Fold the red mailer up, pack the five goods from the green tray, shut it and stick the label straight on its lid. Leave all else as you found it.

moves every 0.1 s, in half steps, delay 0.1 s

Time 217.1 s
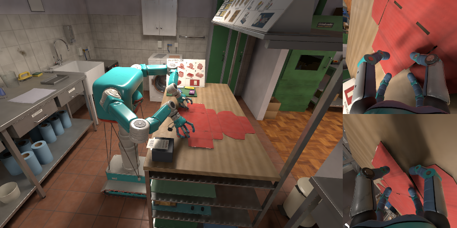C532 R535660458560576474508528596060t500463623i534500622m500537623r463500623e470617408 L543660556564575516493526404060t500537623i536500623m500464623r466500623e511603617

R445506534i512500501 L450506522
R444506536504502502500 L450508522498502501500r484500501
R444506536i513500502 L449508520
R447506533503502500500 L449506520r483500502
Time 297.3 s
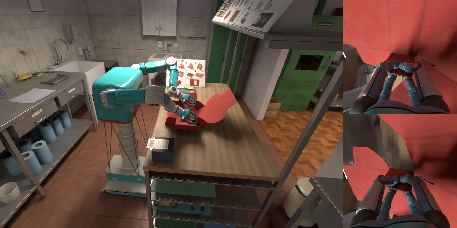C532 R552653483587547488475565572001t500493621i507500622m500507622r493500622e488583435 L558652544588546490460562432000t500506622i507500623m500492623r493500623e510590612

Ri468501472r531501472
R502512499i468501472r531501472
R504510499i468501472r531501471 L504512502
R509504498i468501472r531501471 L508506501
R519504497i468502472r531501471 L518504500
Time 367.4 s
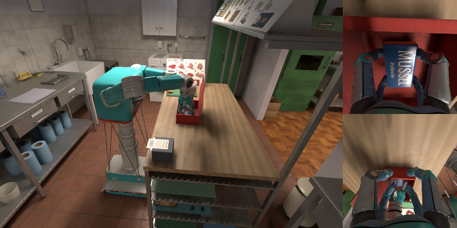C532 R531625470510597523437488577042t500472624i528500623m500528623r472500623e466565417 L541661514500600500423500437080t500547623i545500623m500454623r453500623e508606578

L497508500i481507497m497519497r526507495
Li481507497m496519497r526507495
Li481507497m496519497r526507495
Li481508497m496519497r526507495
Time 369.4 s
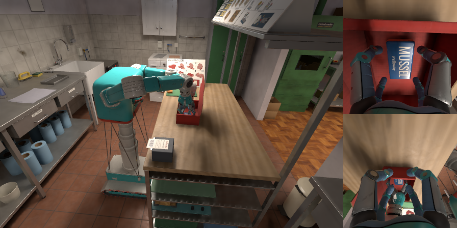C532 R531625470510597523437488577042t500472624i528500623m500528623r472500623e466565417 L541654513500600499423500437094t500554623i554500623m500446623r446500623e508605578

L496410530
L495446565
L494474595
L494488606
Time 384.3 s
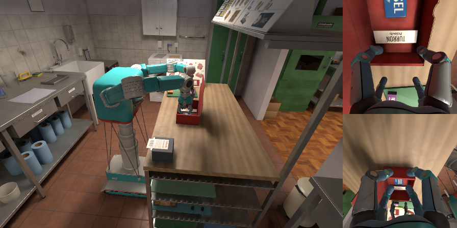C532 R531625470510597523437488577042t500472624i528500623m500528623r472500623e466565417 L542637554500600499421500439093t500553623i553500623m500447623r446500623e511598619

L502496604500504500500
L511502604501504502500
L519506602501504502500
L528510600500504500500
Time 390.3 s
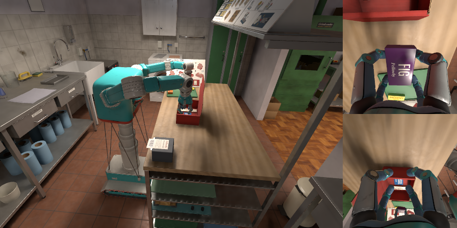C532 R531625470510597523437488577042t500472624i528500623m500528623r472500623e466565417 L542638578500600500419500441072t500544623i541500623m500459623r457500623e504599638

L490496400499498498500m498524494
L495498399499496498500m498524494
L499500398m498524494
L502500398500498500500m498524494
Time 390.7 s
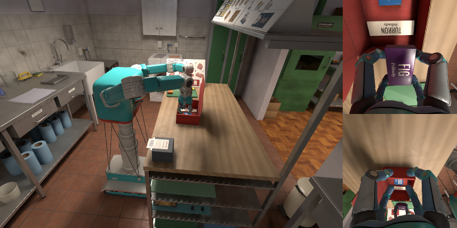C532 R531625470510597523437488577042t500472624i528500623m500528623r472500623e466565417 L540638555500600500421500439072t500544623i541500623m500459623r457500623e510599620

L502500398499496498500m498524494
L500500399m498524494
L500500399m498524494
L502500398m498524494
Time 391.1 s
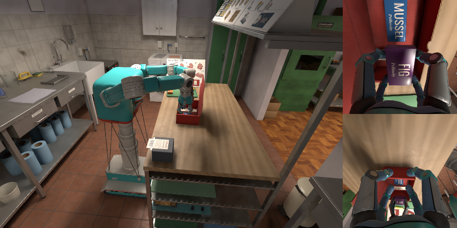C532 R531625470510597523437488577042t500472624i528500623m500528623r472500623e466565417 L540639532500600500422499437072t500544623i541500623m500459623r457500623e512598598

L501500406m498524494
L499500443m498524494
Lm498524494
Lm497524494
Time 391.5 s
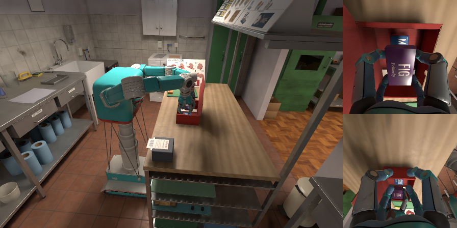C532 R531625470510597523437488577042t500472624i528500623m500528623r472500623e466565417 L540640514500600500422500437072t500544623i541500623m500459623r457500623e507596578

L498496501m497524494
L497502500m497524494
L499532498m497524494
L501562502m497524494
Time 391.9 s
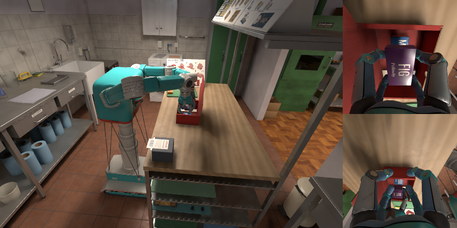C532 R531625470510597523437488577042t500472624i528500623m500528623r472500623e466565417 L540640514500600499422500437072t500544623i541500623m500459623r457500623e507597578

L500568500m497524494
L497556500m497524494
L497538500m497524494
L498524501m497524494
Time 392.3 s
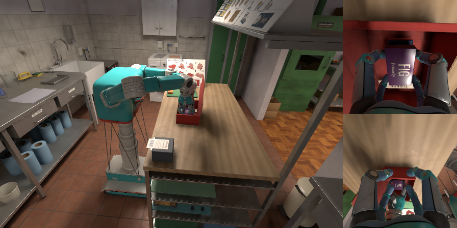C532 R531625470510597523437488577042t500472624i528500623m500528623r472500623e466565417 L541654514500600499422499437072t500544623i541500623m500459623r457500623e508604579

L498510501m497524494
Lm497524494
Lm497524494
Lm496524494
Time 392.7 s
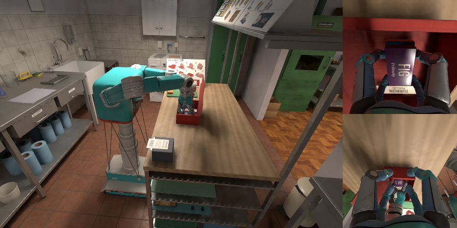C532 R531625470510597523437488577042t500472624i528500623m500528623r472500623e466565417 L541658514500600499422500437072t500544623i541500623m500459623r457500623e508606579

Lt500490499i483500497m497518497r519500497
Lt500497499i494500499m499506499r507500499
Lt500501500i501500500m500499500r499500500
L498498501500500500500t500502500i502500500m500498500r498500500
Lt500503500i503500500m500497500r497500500
Lt500504500i504500500m500496500r496500500
Lt500505500i508500500m500493500r495500500
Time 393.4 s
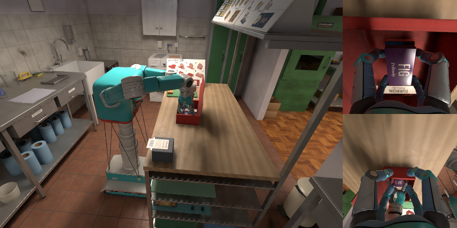C532 R531625470510597523437488577042t500472624i528500623m500528623r472500623e466565417 L541658514500600499422499437079t500547623i544500623m500455623r454500623e508606579

Lt500503500
Lt500501500i504500500m500497500r498500500
Lt500499500i501500500
hold
hold
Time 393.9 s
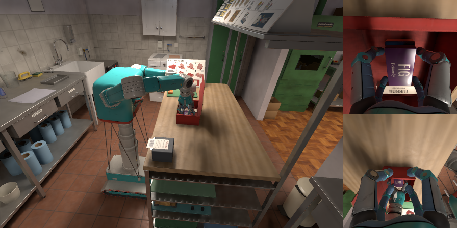C532 R531625470510597523437488577042t500472624i528500623m500528623r472500623e466565417 L541658514500600499422499437087t500550623i550500623m500450623r450500623e508606579

L499490498
L499452498
L497414503
L498408523
L495424546
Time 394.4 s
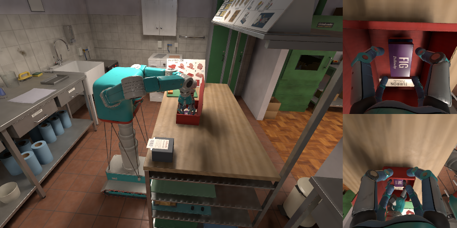C532 R531625470510597523437488577042t500472624i528500623m500528623r472500623e466565417 L541649514500600499422500437086t500550623i550500623m500450623r450500623e508601579

L496454575
L494480595500502500500
L494492603501504502500
L494492603501504502500
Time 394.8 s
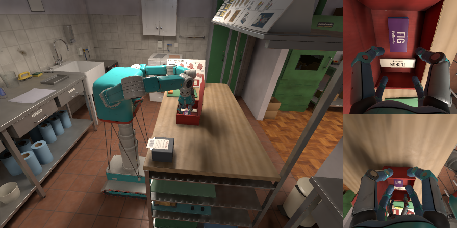C532 R531625470510597523437488577042t500472624i528500623m500528623r472500623e466565417 L540638529501600499422500438086t500550623i550500623m500450623r450500623e511596595

L494492603
L494492603500502500500
L497492603500504500500
L499494603501504502500
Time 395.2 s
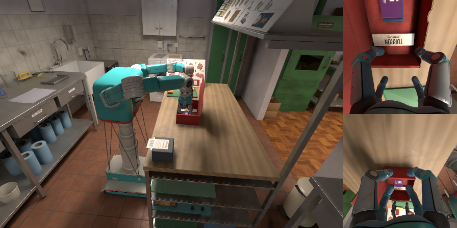C532 R531625470510597523437488577042t500472624i528500623m500528623r472500623e466565417 L540637552501600499421500439086t500550623i550500623m500450623r450500623e511597618

L502496604501504502500
L505498604
L509502603500502500500
L512506600500504500500
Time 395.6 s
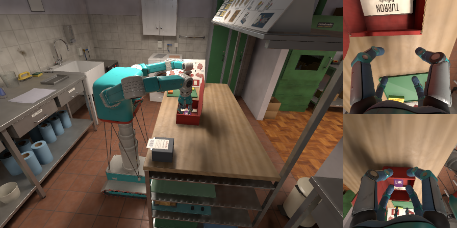C532 R531625470510597523437488577042t500472624i528500623m500528623r472500623e466565417 L541636575500600499419500442086t500550623i550500623m500450623r450500623e505597637

L517508599501504502500
L521508601501504502500
L522510602
L521512601500502500500
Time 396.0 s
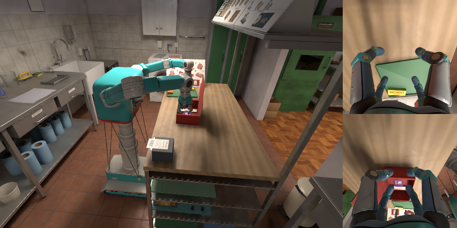C532 R531625470510597523437488577042t500472624i528500623m500528623r472500623e466565417 L545639598500600499417499444086t500550623i550500623m500450623r450500623e497598651

L522510599502504499500
L522510599502504499500
L522510599
L522510599500502500500
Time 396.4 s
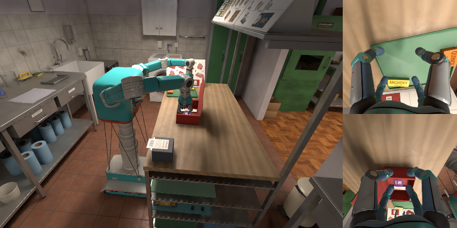C532 R531625470510597523437488577042t500472624i528500623m500528623r472500623e466565417 L550642620500600499416499446086t500550623i550500623m500450623r450500623e490599659

L522512599500504500500
L521512601502504499500
L521510601502504499500
L520508594
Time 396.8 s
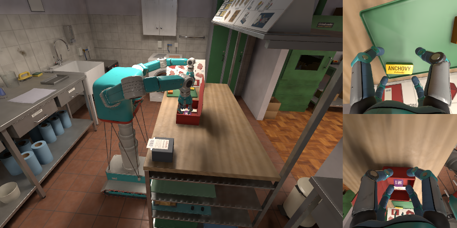C532 R531625470510597523437488577042t500472624i528500623m500528623r472500623e466565417 L556645642500600499415499448086t500550623i550500623m500450623r450500623e487600662

L511504556
L503500516
hold
hold
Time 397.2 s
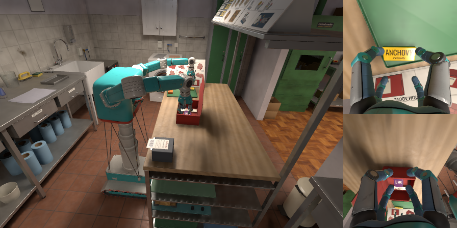C532 R531625470510597523437488577042t500472624i528500623m500528623r472500623e466565417 L559647655500600499414500449086t500550623i550500623m500450623r450500623e487601662

L499530498500502500500t500499500i499500500m500501500
L499560498
L499560498
L497542500
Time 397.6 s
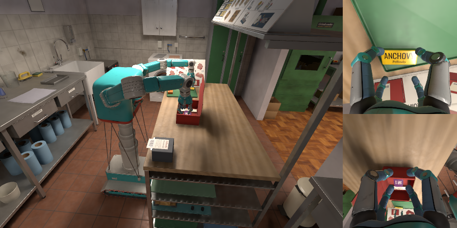C532 R531625470510597523437488577042t500472624i528500623m500528623r472500623e466565417 L559654655500600499414500450086t500549623i550500623m500451623r450500623e487604662

L496526498
L499518498
L497508497
L498500494
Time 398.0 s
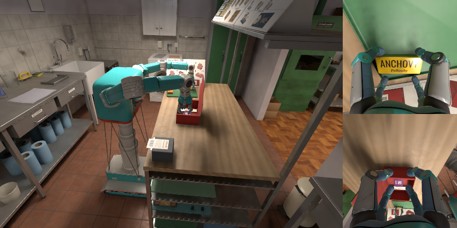C532 R531625470510597523437488577042t500472624i528500623m500528623r472500623e466565417 L559661654500600499414500450085t500549623i549500623m500451623r450500623e487607663

L496496493
L495498488
L495498488
L495498491
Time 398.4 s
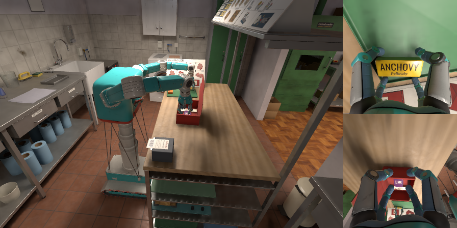C532 R531625470510597523437488577042t500472624i528500623m500528623r472500623e466565417 L559662653500600499414500450085t500549623i549500623m500451623r450500623e487607663

L497504497
L500512503
hold
L498502501
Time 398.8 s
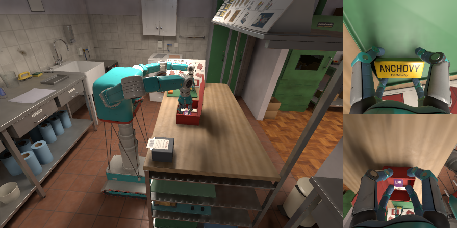C532 R531625470510597523437488577042t500472624i528500623m500528623r472500623e466565417 L558663652500600499414500450085t500549623i549500623m500451623r450500623e487608663

Lr501500500
hold
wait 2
Lt500492500i491500500m500509500r509500500
Lt500489500i488500500m500512500r513500500
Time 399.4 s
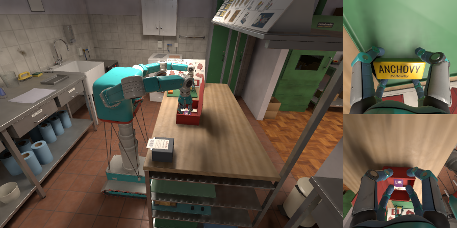C532 R531625470510597523437488577042t500472624i528500623m500528623r472500623e466565417 L558664652500600499414500450085t500549623i549500623m500451623r450500623e487608663

Lt500489500i488500500m500512500
Lt500489500i488500500m500512500r512500500
L498498501t500497499i494500499m500506499r506500499
Lt500490498i485500497m500515497r516500497
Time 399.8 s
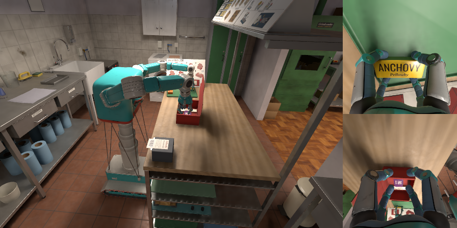C532 R531625470510597523437488577042t500472624i528500623m500528623r472500623e466565417 L558664652500600499414500450065t500539624i540500623m500460623r460500623e486608663

Lt500484495i476500493m500525493r525500493
Lt500483495m500525492
Lr524500493
Li477500493
Lm500523493
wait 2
L499470498
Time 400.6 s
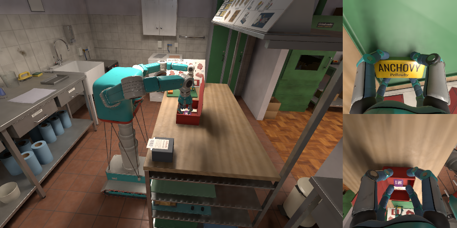C532 R531625470510597523437488577042t500472624i528500623m500528623r472500623e466565417 L558664652500600499414500450062t500538623i538500623m500462623r462500623e487608663

L498440494
L493416477
L486412454500496500500
L481432429500494500500
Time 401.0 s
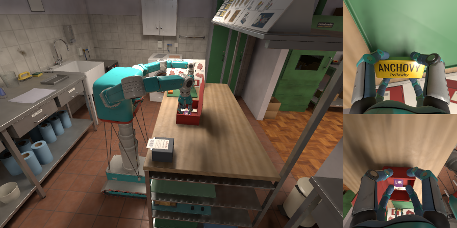C532 R531625470510597523437488577042t500472624i528500623m500528623r472500623e466565417 L558653650500600499414500450062t500538623i538500623m500462623r462500623e486603663

L476458407500496500500
L475476397500496500500
L474484393500494500500
L474486393
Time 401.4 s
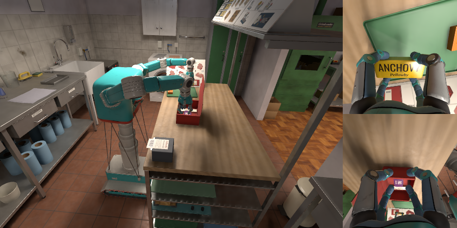C532 R531625470510597523437488577042t500472624i528500623m500528623r472500623e466565417 L553643631500600500416500447062t500538623i538500623m500462623r462500623e488600661

L472486394500496500500
L472488394498494501500
L472488394497494500500
L475486395499496498500e535494454
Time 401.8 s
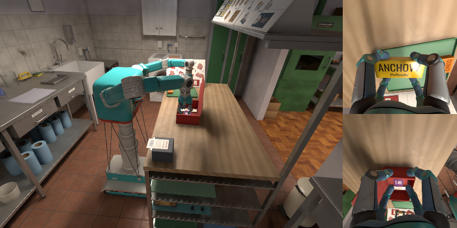C532 R531625470510597523437488577042t500472624i528500623m500528623r472500623e466565417 L547641607500600500418500443062t500538623i538500623m500462623r462500623e494600655

L475488395500496500500e538490446
L478490392500494500500e539494438
L484492392500494500500e539500429
L492494393498496501500
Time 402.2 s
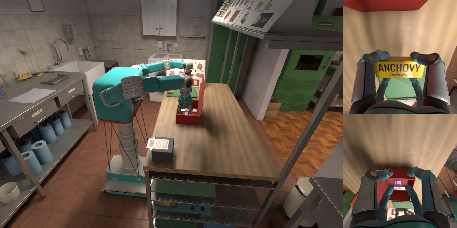C532 R531625470509597523437488577042t500472624i528500623m500528623r472500623e466565417 L542639584500600500420500440062t500538623i538500623m500462623r462500623e502599643

L497498392498496501500
L504500391499496498500
L509502392
L514504393
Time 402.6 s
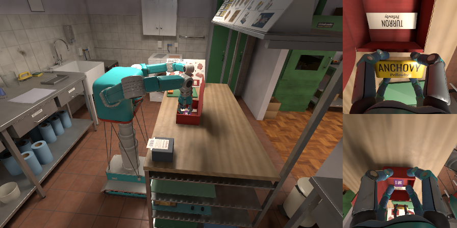C532 R531625470510597523437488577042t500472624i528500623m500528623r472500623e466565417 L541639559499600500422499437062t500538623i538500623m500462623r462500623e510599623

L512502400
L506500439
L501498480
hold
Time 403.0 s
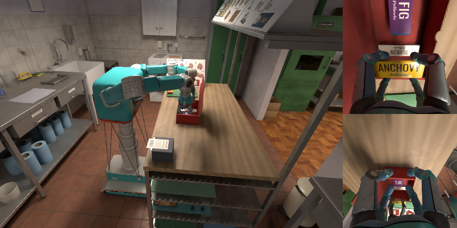C532 R531625470510597523437488577042t500472624i528500623m500528623r472500623e466565417 L544640540500600500422500437062t500538623i538500623m500462623r462500623e512598604

hold
L499534498
L499572498
L497580500
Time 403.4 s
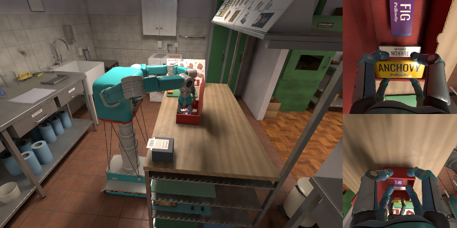C532 R531625470510597523437488577042t500472624i528500623m500528623r472500623e466565417 L544643539500600499422500437062t500538623i538500623m500462623r462500623e512600604

L497564500
L497544500
L497526500
L498512501
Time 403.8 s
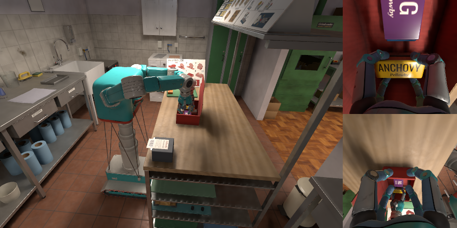C532 R531625470510597523437488577042t500472624i528500623m500528623r472500623e466565417 L544658539500600499422500437062t500538623i538500623m500462623r462500623e512608605

hold
hold
Lt500492498i488500497m499512497r512500497
Lt500499500i499500500m500501500r501500500
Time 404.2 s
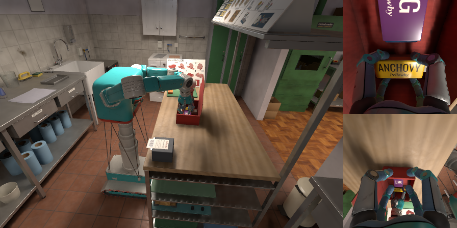C532 R531625470510597523437488577042t500472624i528500623m500528623r472500623e466565417 L544660539500600499422500437062t500538623i538500623m500462623r462500623e512609605

Lt500501500i501500500m500499500r499500500
Lt500502500i502500500m500498500r498500500
Lt500503500i503500500m500497500r497500500
Lt500508500i508500500m500492500r492500500
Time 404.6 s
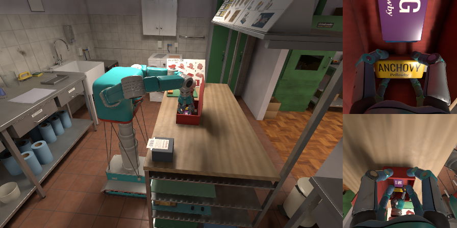C532 R531625470510597523437488577042t500472624i528500623m500528623r472500623e466565417 L544660539500600499422500437067t500540623i540500623m500460623r460500623e512609605

Lt500509500i509500500m500491500r491500500
Lt500506500i506500500m500494500r494500500
Lt500502500i502500500m500498500r498500500
hold
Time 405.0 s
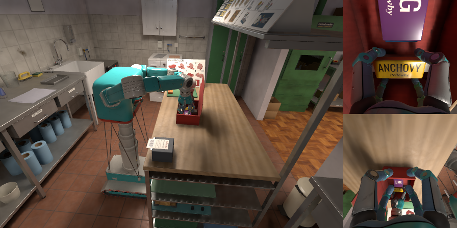C532 R531625470510597523437488577042t500472624i528500623m500528623r472500623e466565417 L544660539500600499422500437083t500548623i548500623m500452623r452500623e512609605

Lt500499500
hold
L499472498
L499426498
L497400508500502500500
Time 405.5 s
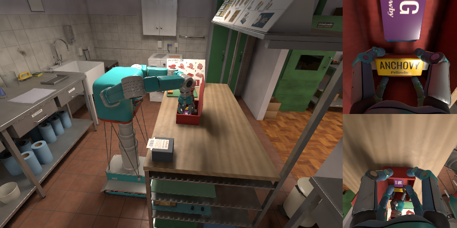C532 R531625470510597523437488577042t500472624i528500623m500528623r472500623e466565417 L544656539500600499422500437082t500548623i548500623m500452623r452500623e512608605

L494402526500506500500
L490428553500512500500
L485460584500516500500
L481484604501518502500
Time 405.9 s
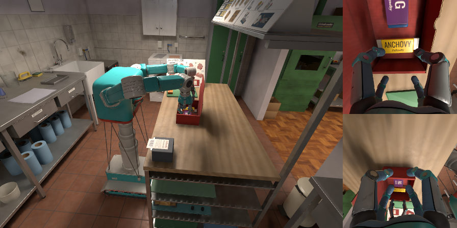C532 R531625470510597523437488577042t500472624i528500623m500528623r472500623e466565417 L543638548500600499418500443082t500548623i548500623m500452623r452500623e512598610

L479490608501520502500
L475492606500522500500
L468496604500520500500
L461502602501520502500
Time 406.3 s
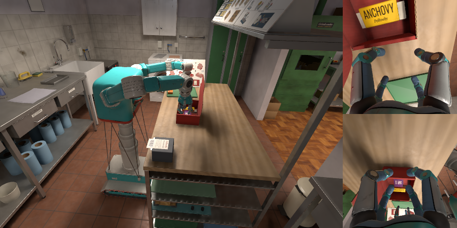C532 R531625470510597523437488577042t500472624i528500623m500528623r472500623e466565417 L538637571501600499410500456082t500548623i548500623m500452623r452500623e507598632

L457506600501520502500
L453510596501520502500
L449512594501520502500
L446512594500520500500
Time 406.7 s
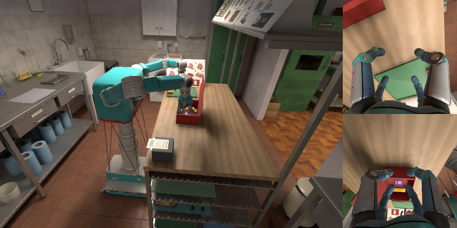C532 R531625470510597523437488577042t500472624i528500623m500528623r472500623e466565417 L529639593500600500404500470082t500548623i548500623m500452623r452500623e495598653

L446514594500520500500
L446514594500520500500
L446514594501520502500
L446514594501520502500
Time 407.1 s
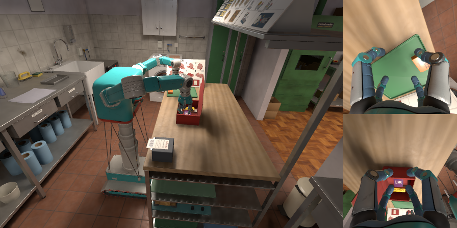C532 R531625470510597523437488577042t500472624i528500623m500528623r472500623e466565417 L517643615500600499401500486082t500548623i548500623m500452623r452500623e476596670

L446514594500520500500
L459508572500516500500
L481502533
hold
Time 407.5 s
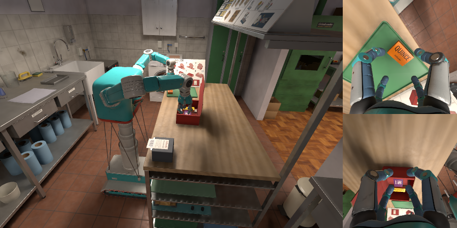C532 R530625470510597523437488577042t500472624i528500623m500528623r472500623e466565417 L508645632500600500400500498082t500548623i548500623m500452623r452500623e453586678

L500498500
hold
hold
hold
